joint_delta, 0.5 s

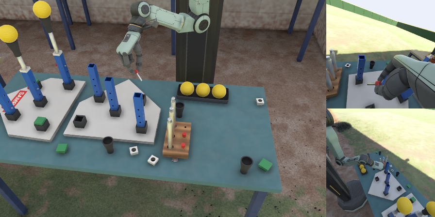R joints 49 -8 128 24 -84 -3, 433 -227 253, 21 23 -95, 82 -57 5, 4, tips 19 40 148, 21 72 150, 8 54 77, -14 51 68. Torso joints 711. Base. Camera 1377 113 991, -69 -16 -71, -19 98 -3

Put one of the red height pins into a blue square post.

R713474345637692539496t501511497i502488496m500500500r500500500
